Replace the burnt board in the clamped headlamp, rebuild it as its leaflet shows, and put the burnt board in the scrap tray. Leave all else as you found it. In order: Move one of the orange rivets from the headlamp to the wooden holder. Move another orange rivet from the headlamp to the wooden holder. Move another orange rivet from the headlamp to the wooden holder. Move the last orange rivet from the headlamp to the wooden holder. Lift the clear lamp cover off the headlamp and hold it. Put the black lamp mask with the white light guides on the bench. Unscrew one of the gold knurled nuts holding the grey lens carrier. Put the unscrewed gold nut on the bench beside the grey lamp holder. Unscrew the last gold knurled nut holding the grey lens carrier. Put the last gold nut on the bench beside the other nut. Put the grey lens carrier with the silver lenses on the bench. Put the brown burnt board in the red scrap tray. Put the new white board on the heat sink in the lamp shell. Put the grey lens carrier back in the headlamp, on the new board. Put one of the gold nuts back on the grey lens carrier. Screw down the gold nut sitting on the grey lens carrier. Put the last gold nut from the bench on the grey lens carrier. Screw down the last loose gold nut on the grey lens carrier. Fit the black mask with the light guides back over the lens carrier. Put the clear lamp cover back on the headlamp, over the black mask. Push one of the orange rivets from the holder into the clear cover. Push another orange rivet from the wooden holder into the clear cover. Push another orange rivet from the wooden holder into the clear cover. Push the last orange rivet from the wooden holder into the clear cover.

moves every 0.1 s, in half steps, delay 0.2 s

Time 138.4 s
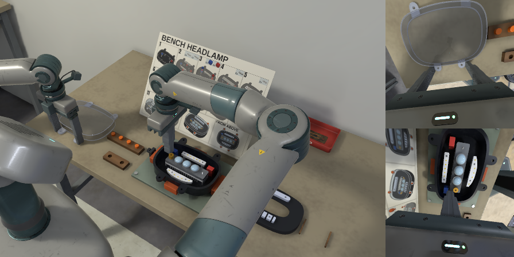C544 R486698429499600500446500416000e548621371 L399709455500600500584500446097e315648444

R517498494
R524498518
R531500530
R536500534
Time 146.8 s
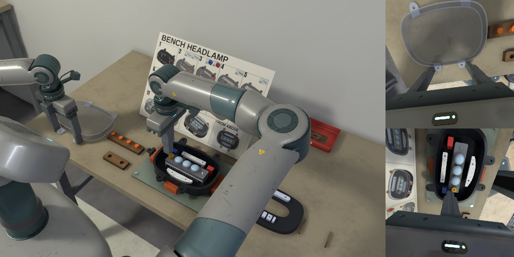C544 R486697428499600500446500416000e549621371 L399709455500600500584500446097e315648444

R473496451
R498496466
R517498494
R524500518
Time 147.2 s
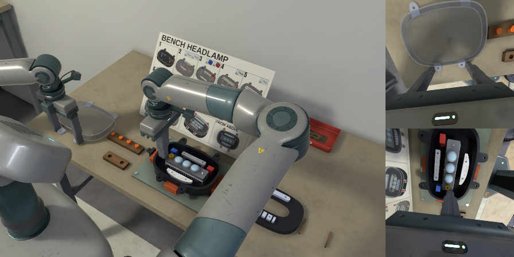C544 R482697423500600500446501416000e548620371 L399709455500600500584500446097e315648444

R531500530
R538500540
R527500536
R509500524
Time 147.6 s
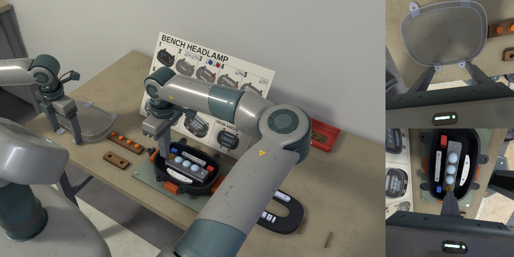C544 R483697424499600500447499415000e549621370 L398709454500600500584500446097e315648444

R494492511
R488484499
R508478498
R530480504
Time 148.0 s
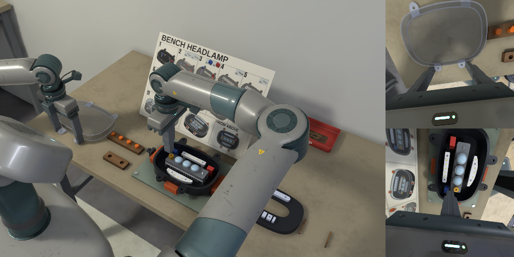C544 R486697429500600500446500416000e548622372 L399709455500600500584500446097e315648444

R536486506
hold
hold
hold
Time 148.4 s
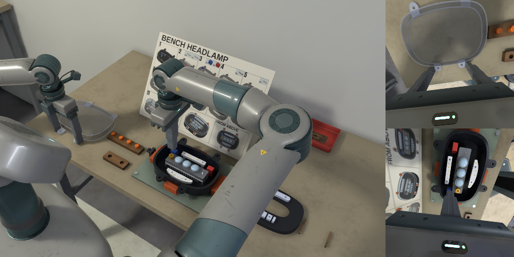C544 R489694430500600500446500416000e549620370 L399709455500600500584500446097e315648444

hold
hold
R501486497500500500526e495488498
R505474491
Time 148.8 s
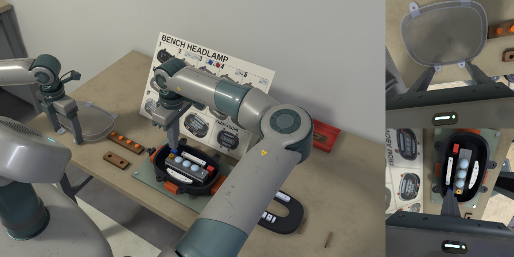C544 R490694430500600500446500416000e550620370 L399709455500600500584500446097e315648444

R517464470
R534462445
R554478416
R567496397
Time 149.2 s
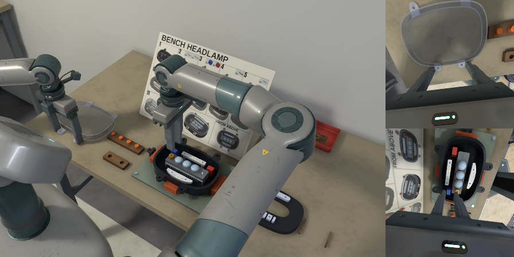C544 R491691428500600500446500416026e550618369 L399709455500600500584500446097e315649444

R575510384
R577516381
R577518381e578510392
R577518381
